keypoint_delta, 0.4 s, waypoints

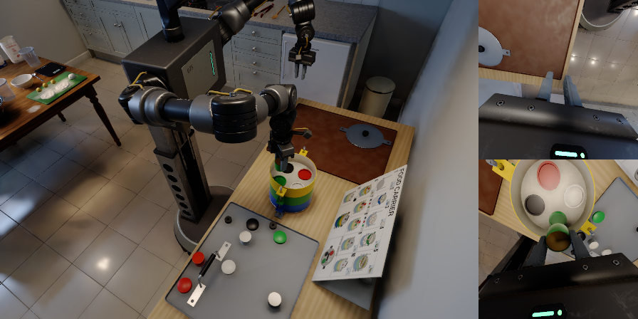R 97 768 660, 0 100 0, 29 0 -96, 43. L 234 721 1150, 0 100 0, -83 0 55, 22. Base. Camera 1013, -5 75 66, 100 7 0

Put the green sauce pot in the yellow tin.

R500531500502500491496500509 L500500501 B500500500
